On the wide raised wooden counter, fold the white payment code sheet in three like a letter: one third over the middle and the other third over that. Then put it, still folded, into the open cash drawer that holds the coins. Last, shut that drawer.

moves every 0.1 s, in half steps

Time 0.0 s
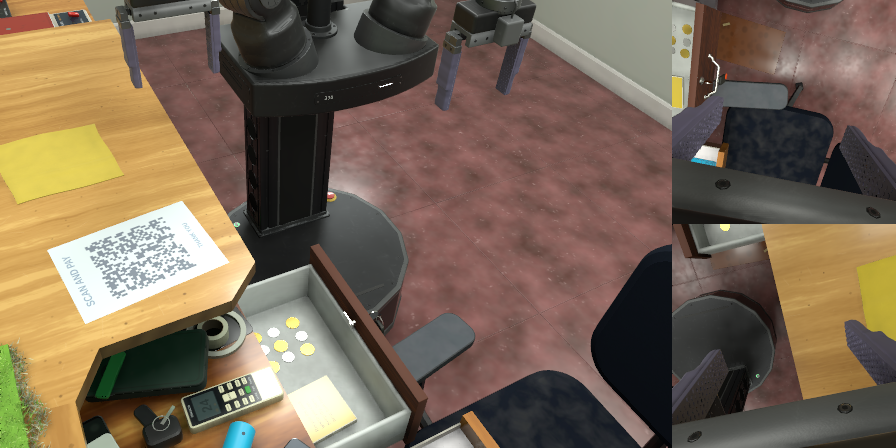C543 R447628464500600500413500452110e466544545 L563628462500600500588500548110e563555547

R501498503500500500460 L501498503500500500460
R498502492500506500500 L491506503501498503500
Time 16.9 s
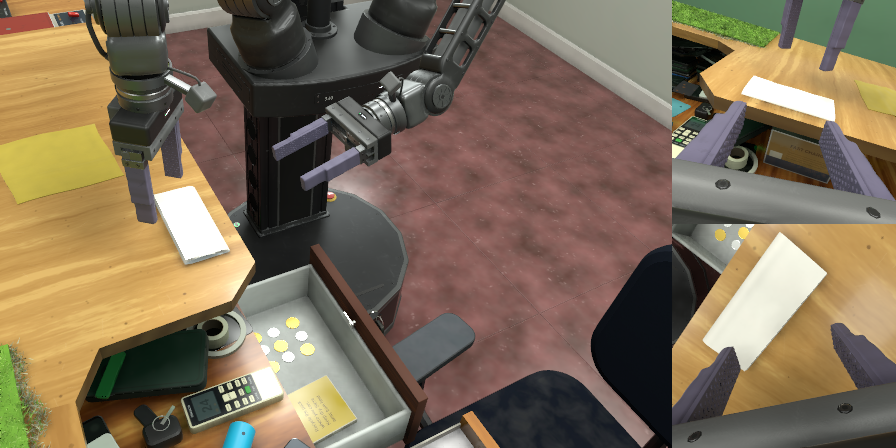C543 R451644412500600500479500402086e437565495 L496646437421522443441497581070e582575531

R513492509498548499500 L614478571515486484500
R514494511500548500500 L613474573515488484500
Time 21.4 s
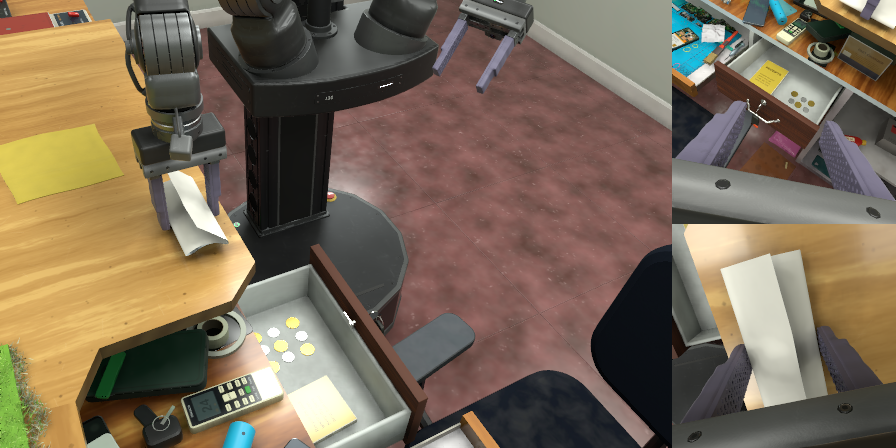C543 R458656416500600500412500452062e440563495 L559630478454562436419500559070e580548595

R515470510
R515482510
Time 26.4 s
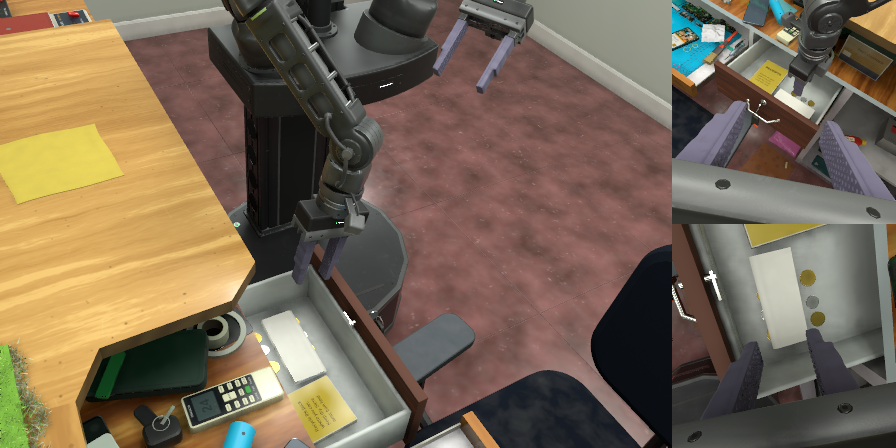C543 R505698430478597487415475454038e467577475 L559630478454562436419500559070e580548595

R566468564488500523462
R566498567489500524500
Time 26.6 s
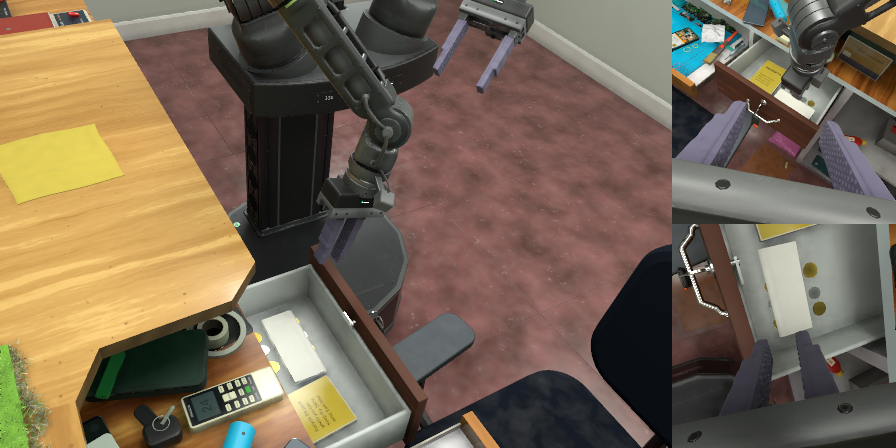C543 R512694437470594483418465455020e475575477 L559630478454562436419500559070e580548596

R563526565490502522500
R547556552489500521500
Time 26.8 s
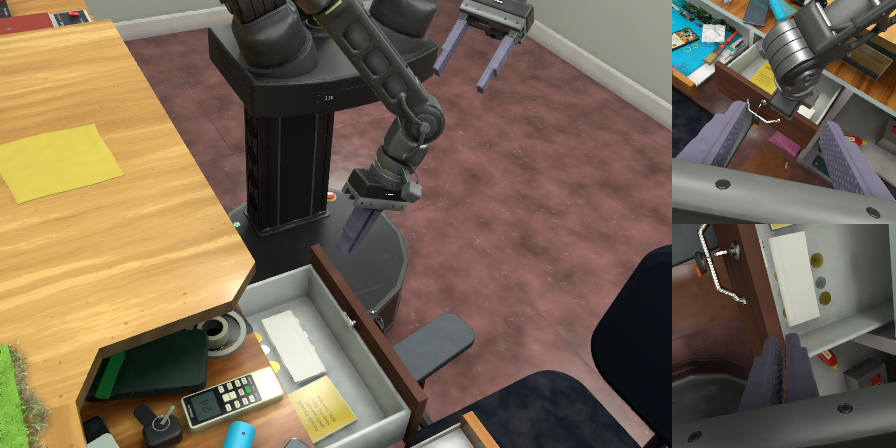C543 R520697444462590479421456457002e486579476 L560630478454562436419500559070e580548596

R530576538489500521500
R512578522490500520500
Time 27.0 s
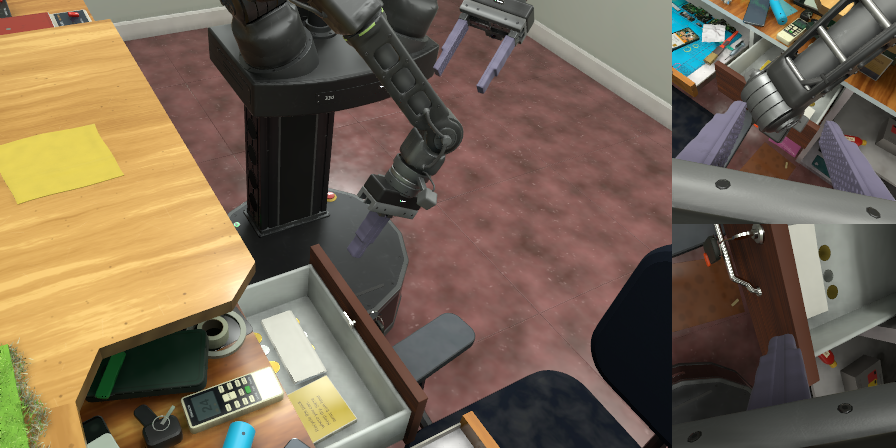C543 R523703447456586476424450459000e497586476 L560630478454562436419500559070e580548596

R499568509490500515500e568558508
R492552502493500510500e548542510
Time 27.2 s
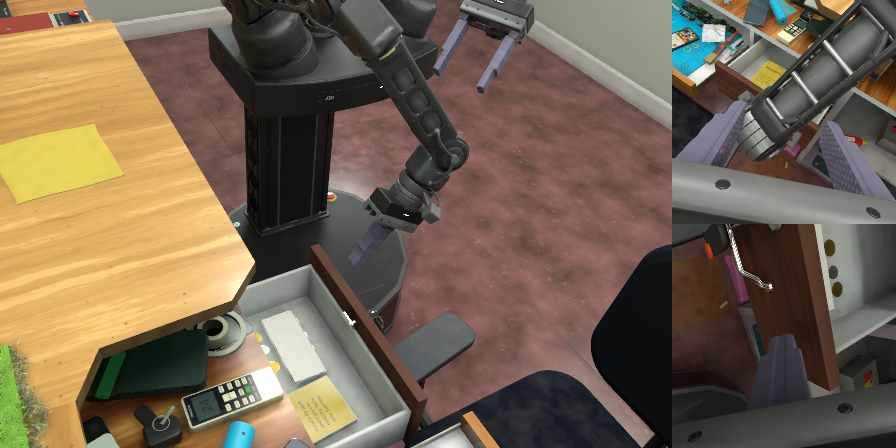C543 R524712449449582473428443461000e505593477 L560630478454562436419500559070e580548596

R493536500496498507500
R496518500
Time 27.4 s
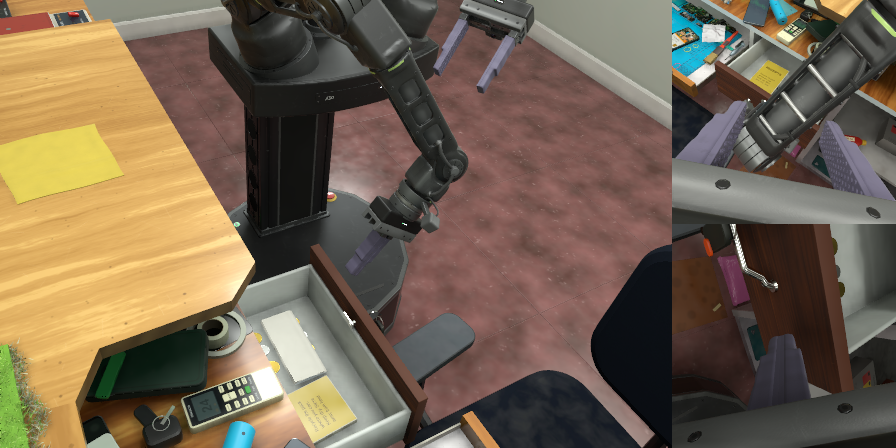C543 R523717449446579471430439462000e509597478 L560630478454562436419500559070e580548596

hold
hold
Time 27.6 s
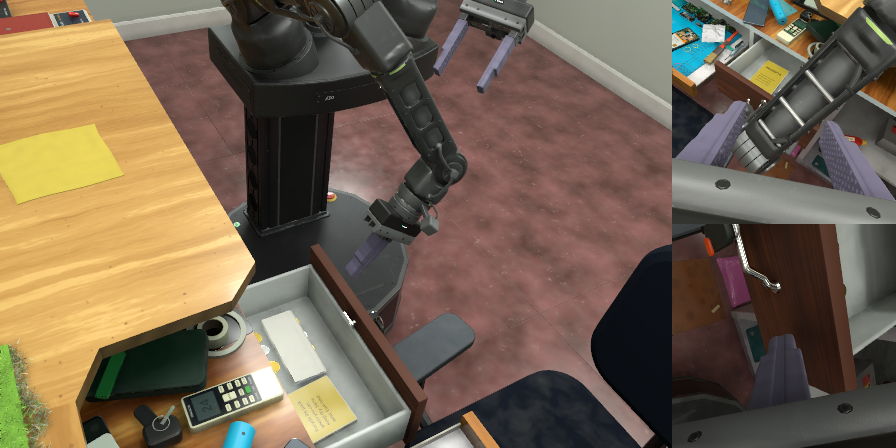C543 R523719449446579470431438462000e509597478 L560630478454562436419500559070e580548596

hold
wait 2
R497500498
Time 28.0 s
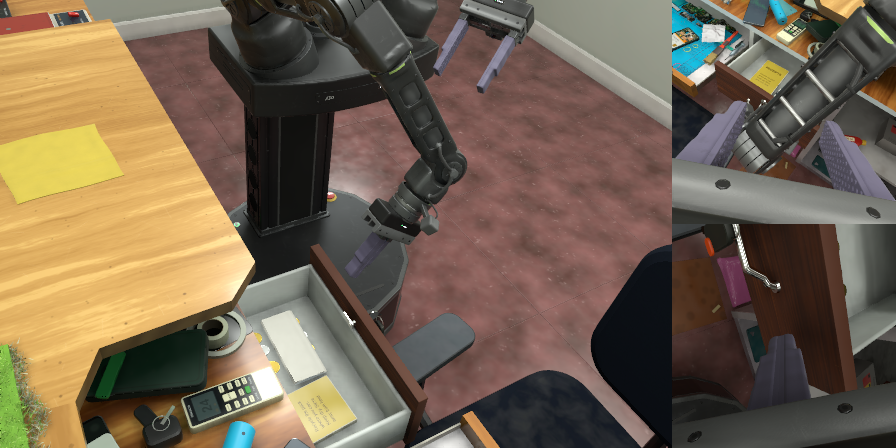C543 R523718449446579470431438462000e509597478 L560630478454562436419500559070e580548596

hold
hold
